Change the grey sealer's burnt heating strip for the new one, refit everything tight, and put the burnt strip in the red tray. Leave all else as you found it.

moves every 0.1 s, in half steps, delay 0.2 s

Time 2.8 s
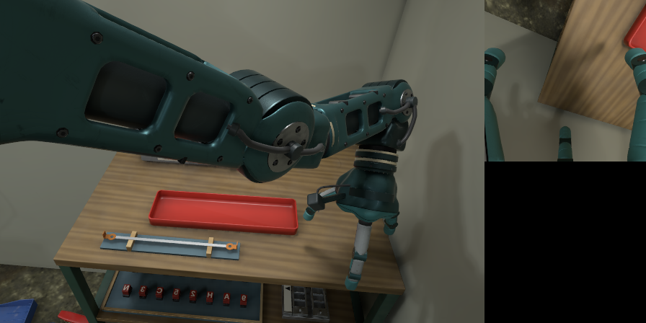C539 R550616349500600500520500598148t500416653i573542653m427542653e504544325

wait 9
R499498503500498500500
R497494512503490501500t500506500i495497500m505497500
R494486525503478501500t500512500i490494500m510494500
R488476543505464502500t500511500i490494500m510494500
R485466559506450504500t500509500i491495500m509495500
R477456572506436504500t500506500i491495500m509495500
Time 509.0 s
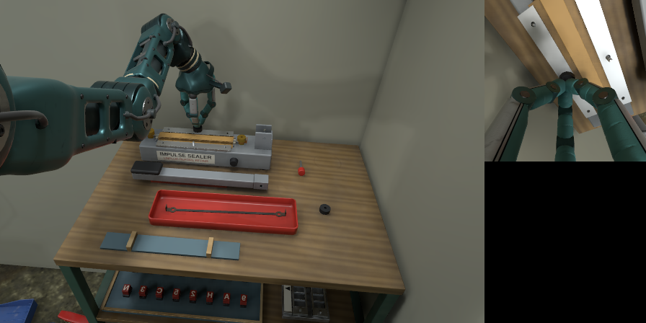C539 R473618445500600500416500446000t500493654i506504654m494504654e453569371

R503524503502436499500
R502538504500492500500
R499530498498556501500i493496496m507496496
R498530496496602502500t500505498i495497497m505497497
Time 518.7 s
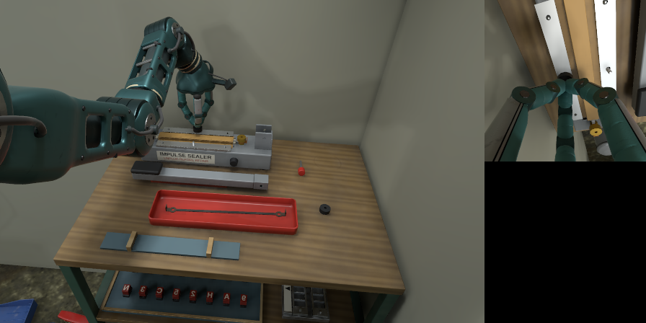C539 R474618444499600500434500425000t500493653i506504654m494504654e455575367

R501502502500494500500i492495496m508495496
Rt500505497i494497497m506497497
hold
Rt500505498
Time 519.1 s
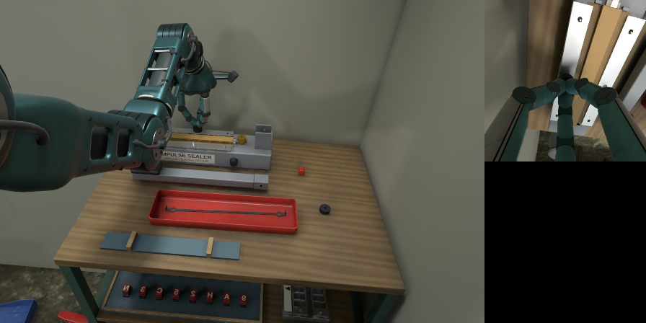C539 R474618444500600501462501407000t500493654i507504654m493504654e458578364

Rt500506497
Rt500505497
hold
hold
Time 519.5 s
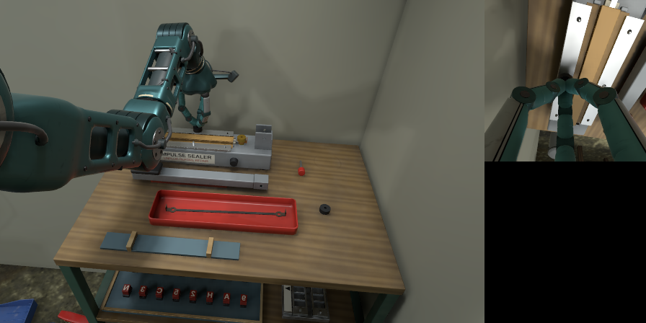C539 R474617444500600501462501407000t500492654i507504654m493504654e458578364

Rt500506497i493496496m507496496
hold
R500512500
R500532500
R499536498498526501500i494496496m506496496
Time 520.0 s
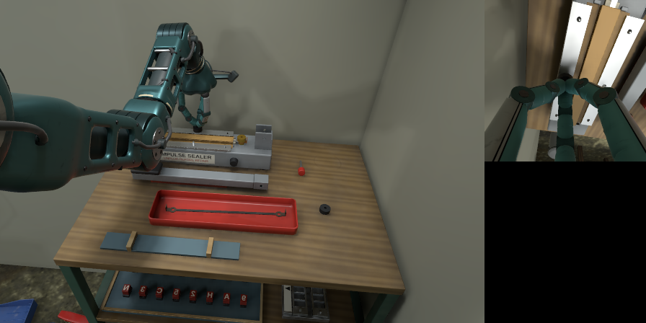C539 R474617444500600501462501407000t500492653i507504654m494504654e458578364

R498530496498574501500
R497530499496610502500
R497530499496624502500t500508496i491495495m509495495
R498518501496598502500
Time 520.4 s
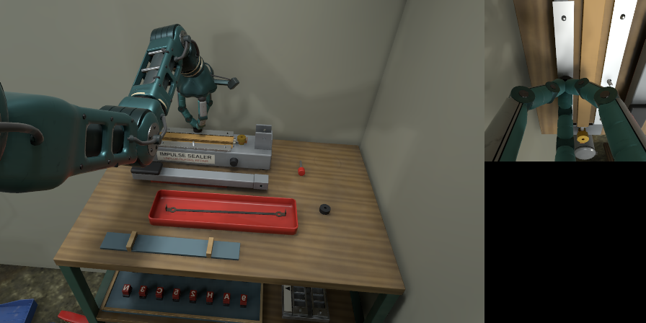C539 R474619444500600502434501425000t500492653i506504653m494504653e456576365

R498498501497550499500
R498488501497490499500
R498488501498430501500t500508497i490494495m510494495
R500492496500392500500
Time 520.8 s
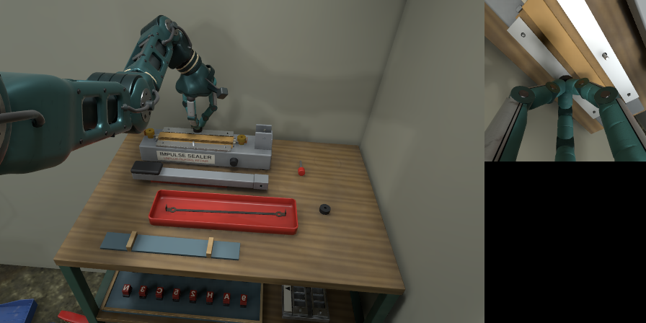C539 R474619444500600501405500469000t500493653i507504653m494504653e453566373

R502496495502378499500
R504508498502402499500
R503530503500450500500i491495495m509495495
R501538502500512500500
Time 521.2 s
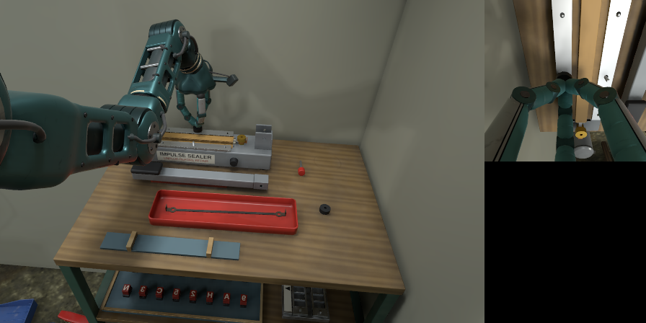C539 R474617443500600500451500413000t500493654i506504653m494504654e456576366

R499530498498572501500
R497530499496610502500i491495495m509495495
R497530499496624502500i490494495
R497518499496600502500m510494495
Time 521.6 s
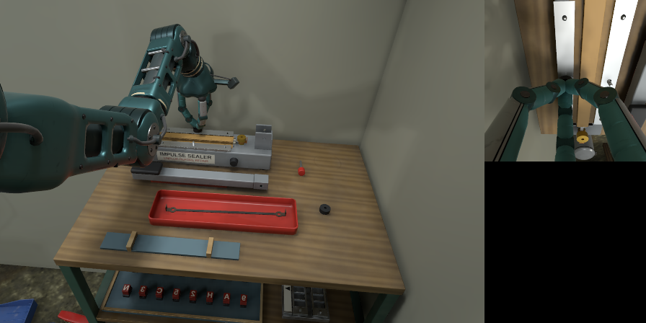C539 R474619444500600502435501424000t500493653i506504653m494504653e456576365

R497498499497554499500
R498490501497492499500m509495495
R500490500499430498500t500507497i492495496m508495496
R502492495500392500500t500506497i493496496m507496496
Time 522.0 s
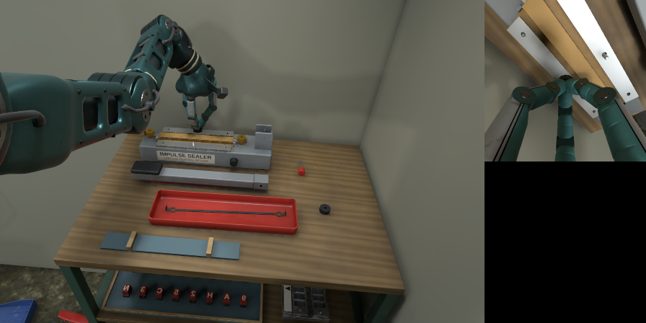C539 R474619444500600501405500469000t500493654i506504654m494504654e453566372

R502494495500380500500
R502508499502402499500
R503532503502450499500
R501538502500512500500
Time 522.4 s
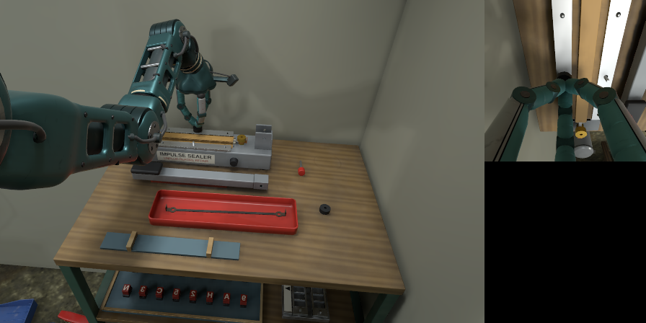C539 R474617444500600500451500413000t500493654i507504654m493504654e456576366

R499530498496574502500t500507496i492495495m508495495
R499530498495610502500t500508496i491495495m510494495
R497530499496624502500i490494495
R497518499497600499500
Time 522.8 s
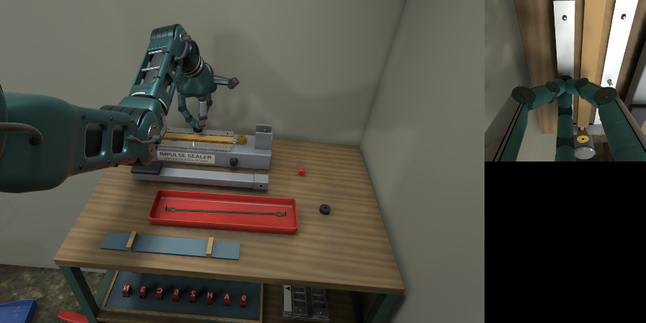C539 R474619444499600502434501425000t500493653i506504653m494504653e456576365

R497498499497552499500
R498490501496490500500
R500490500497430499500i491495495m509495495
R500492496500392500500t500507497i492495495m508495495
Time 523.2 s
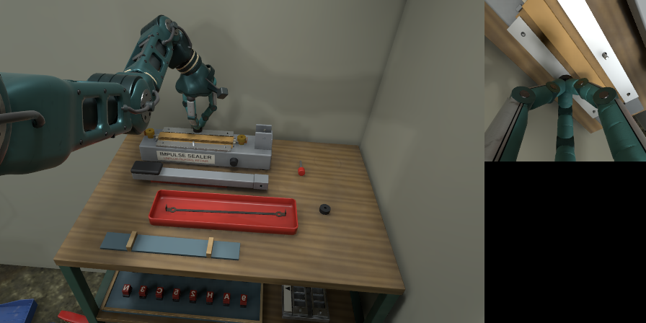C539 R474619444499600501405500469000t500493653i506504654m494504654e453566372

R502494495502380499500
R504508498502404499500
R503532501502450499500
R501538502500512500500
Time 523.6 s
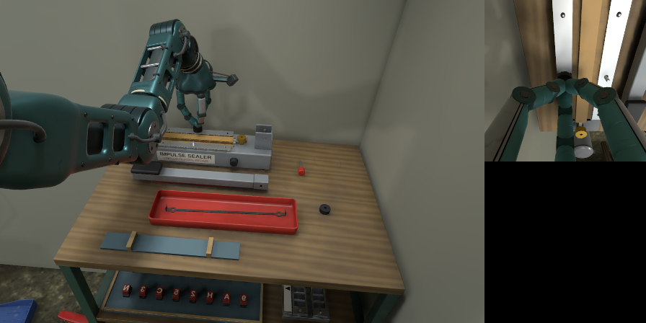C539 R474617444500600500451500413000t500493654i506504654m494504654e456576366

R499530498498574501500t500508496i491495495m509495495
R499530498496610502500i490494495m510494495
R497530499495624502500
R498518501496600502500
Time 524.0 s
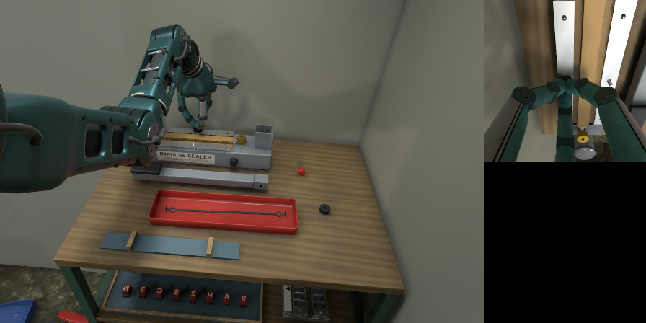C539 R474619444500600502434502425000t500493653i506504653m494504653e456576365

R498498501497552499500
R498490501497492499500m509495495
R498490501497430499500t500507496i492495495m508495495
R500492496500392500500t500507497
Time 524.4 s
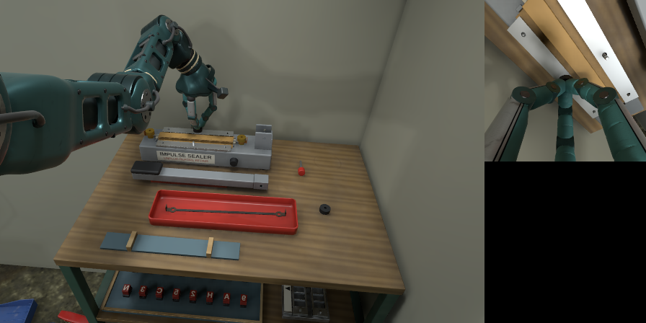C539 R474619444500600501405500469000t500493654i506504654m494504654e453566372

R504494494502378499500
R504508498502404499500t500508496i491495495m509495495
R503532501502452499500t500507496
R501538502500512500500
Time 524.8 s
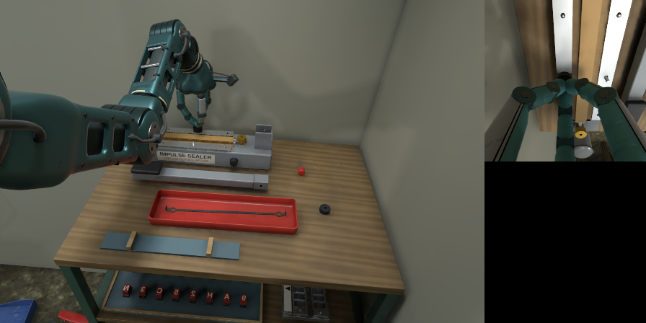C539 R474617443500600500451500413000t500493654i506504654m494504654e456576366

R499530498498572501500
R497530499496610502500t500509496i490494495m510494495
R497530499495624502500
R498518501496600502500
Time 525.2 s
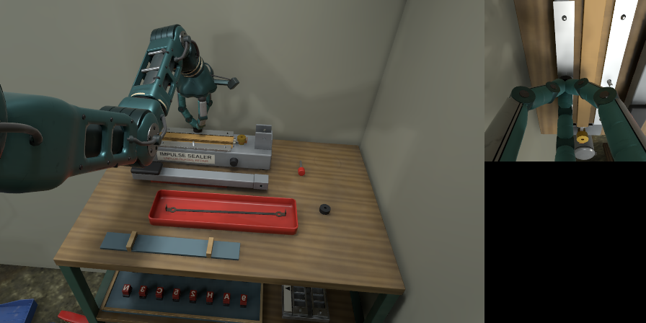C539 R474619444500600502435502424000t500493653i506503653m494503653e456576365

R498498501497554499500
R498490501497492499500t500508496i491495495m509495495
R498490501499430498500t500507497i492495496m508495496
R500494496500392500500
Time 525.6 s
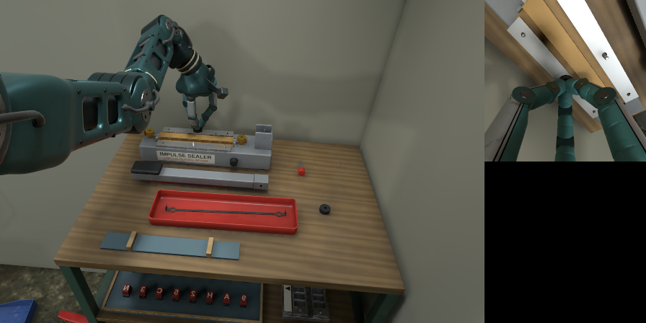C539 R474619444499600501405500469000t500493654i506504654m494504654e453566372

R502494495500380500500
R504508498502404499500t500506497i493496496m507496496
R503532501502450499500i494496496m506496496
R501536502500512500500
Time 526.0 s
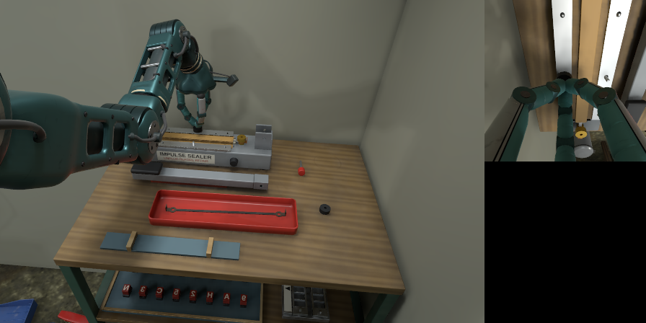C539 R474617444500600500451500413000t500493654i507504654m494504654e456576366

R499530498498572501500t500507497i492495496m508496496
R499530498496610502500t500508496i490494495m510494495
R498530501495624502500
R500518500496602500500
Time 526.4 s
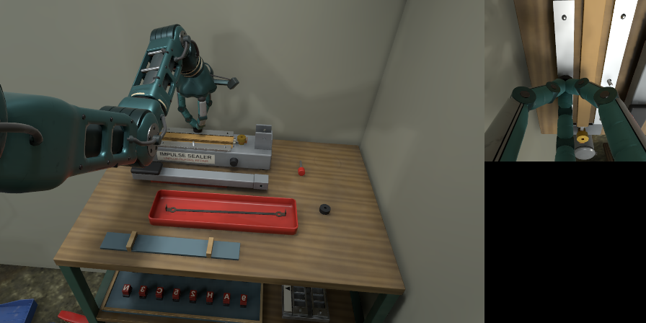C539 R474619444500600502435502424000t500493654i506504653m494504653e456576365

R499500498497554499500
R499490498497490499500m509495495
R498490501500430500500i491495495
R501492497500392500500t500507496i492495495m508495495
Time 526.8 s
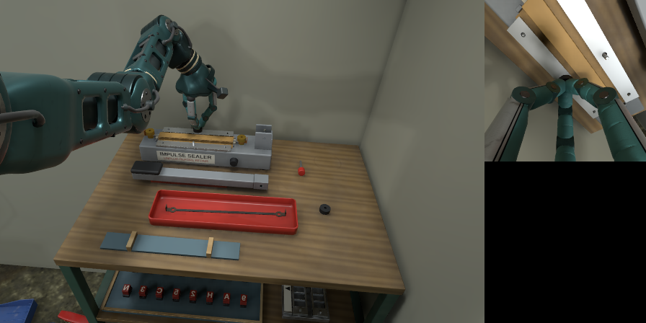C539 R474619444499600501405500469000t500493653i506504654m494504654e453566373

R502496495499378498500
R504498498501404497500t500507497
R503500501502450499500t500508496i490494494m510494494
hold
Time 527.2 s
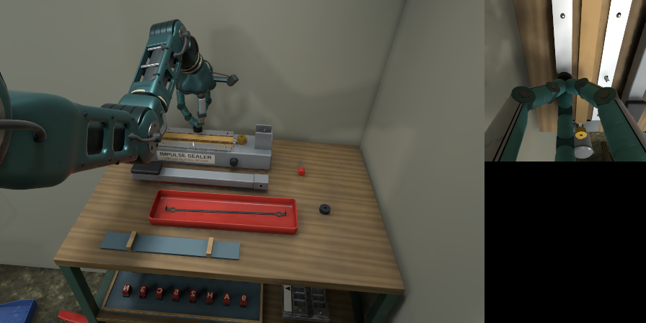C539 R474617443500600500451500413000t500493653i506504654m494504654e456576366

Rt500506497i493496496m507496496
hold
R500500500
Ri494496496m506496496
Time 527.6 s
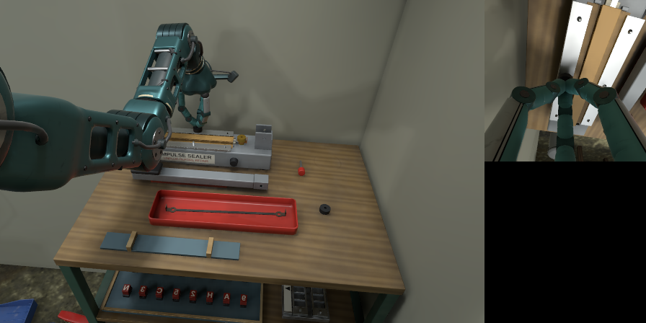C539 R474617444500600501462501407000t500493653i506504654m494504654e458578364

Rt500505497
hold
R499508498
R499526498
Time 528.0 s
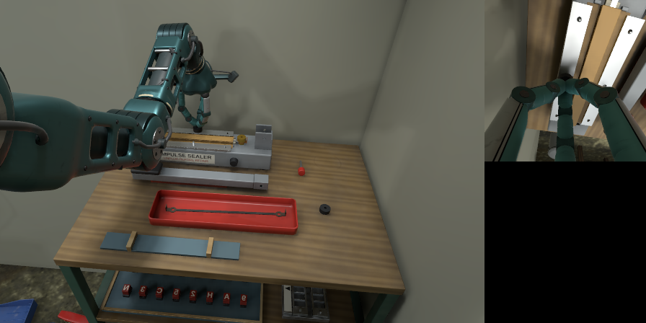C539 R474618444500600501462500408000t500492653i507504653m493504653e458577364

R499536498500518500500
R499528498498564501500t500506497i493496496m507496496
R500528500496604502500t500508496i491495495m509495495
R498528501496622502500
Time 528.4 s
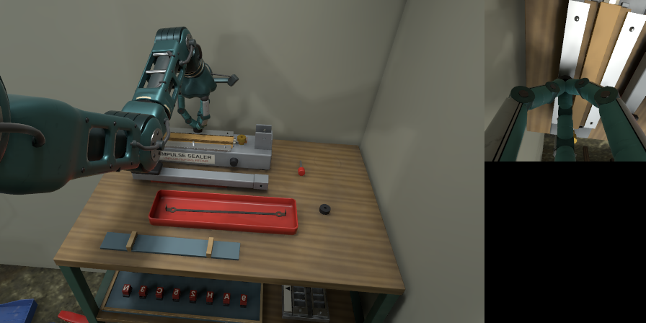C539 R474619444500600502453502412000t500492653i506504653m494504653e457578364

R500520500498608501500t500508497i490494496m510494496
R500502500497562499500
R500488500497504499500
R498488501498440501500
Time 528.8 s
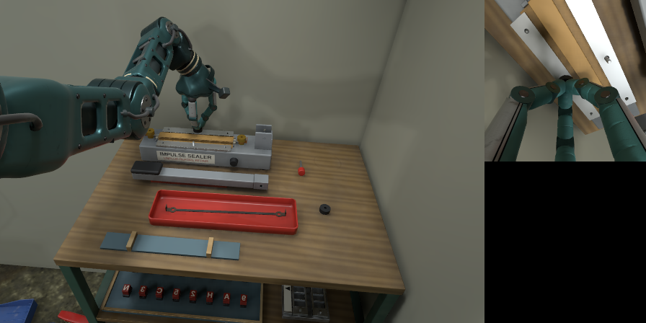C539 R474619444500600502405500468000t500493653i506504653m494504653e453568371

R499492498498396501500t500506497i493496496m507496496
R502496495500380500500
R504506498502396499500
R503528501502440499500
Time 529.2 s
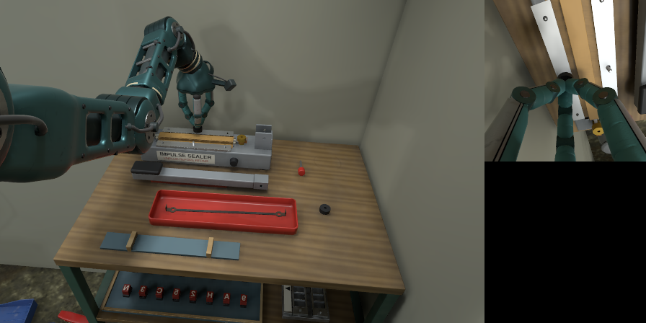C539 R474618444499600500431499428000t500492654i506504654m494504654e454573368

R501536502500498500500t500507497
R499530498498562501500t500506498i494497497m506497497
R499530498496604502500t500508496i491495495m509495495
R497530499496624502500
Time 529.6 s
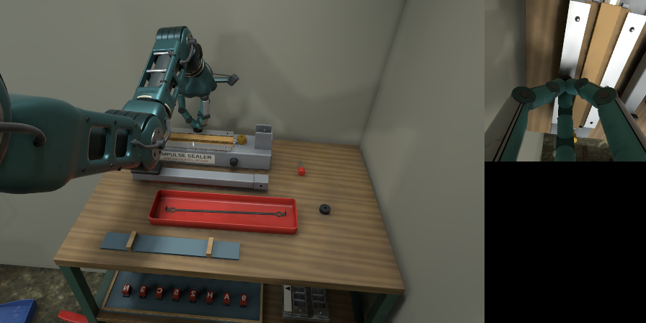C539 R474619444500600502454501411000t500492654i506504653m494504653e457577364

R498522501497608499500
R498504501497562499500t500508496i490494495m510494495
R500490500497504499500
R500488500498442501500
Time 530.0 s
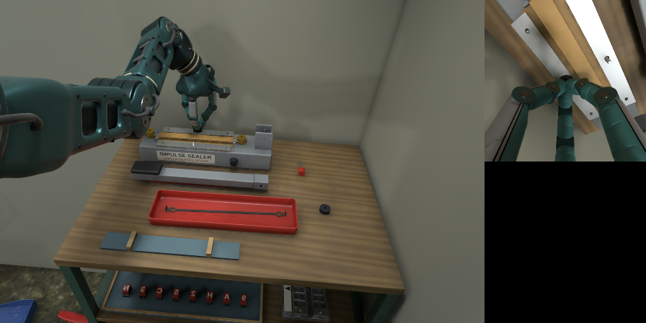C539 R474619444500600501406501467000t500493653i506504653m494503653e453567371

R500492496500398500500t500507497i491495495m509495495
R501496493500380500500i492495495m508495495
R501504497501396497500t500507497
R503526503502440499500i492496496m507496496
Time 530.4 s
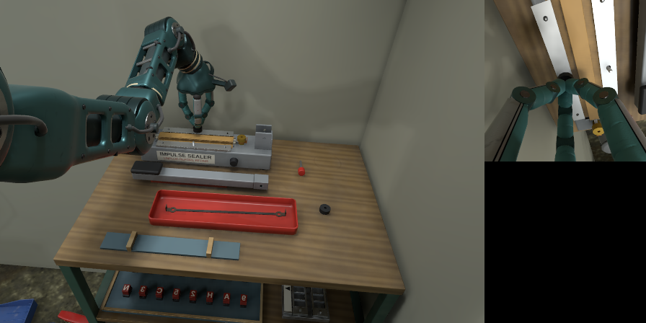C539 R474618444499600500431500428000t500493654i506504654m494504654e454573368

R501538502500498500500m508496496
R499530498498562501500i492495496m508495496
R499530498496606502500
R499530498496624502500t500508496i490494495m511494495
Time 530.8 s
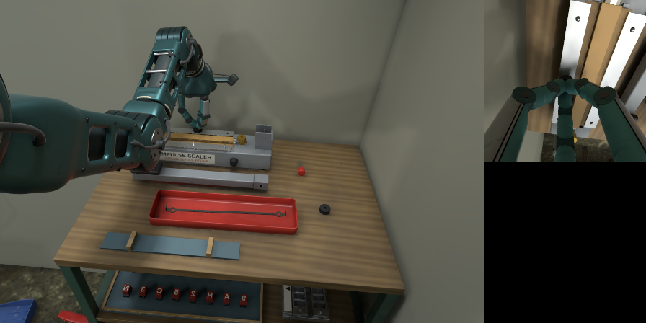C539 R474619444500600502454502411000t500493654i506504653m494504654e457578364

R500522500496608502500t500507497i492495496m508495496
R500504500497562499500
R500490500497504499500m507496496
R498490501497442499500t500506497i493496496
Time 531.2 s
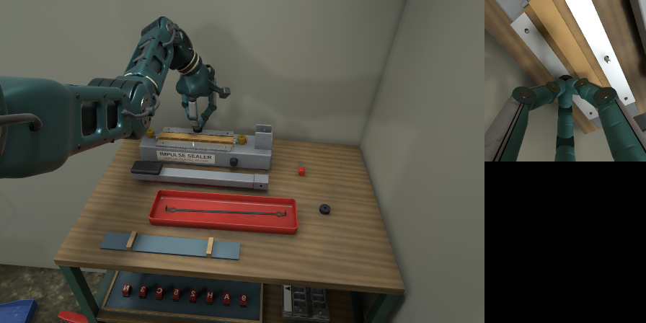C539 R474619444499600502406500467000t500493654i506504654m494504654e453568371

R499492498500398500500i494496496m506496496
R502496495500380500500
R503504497501396497500i493496496m507496496
R503526501501442497500t500507496i492495495m508495495
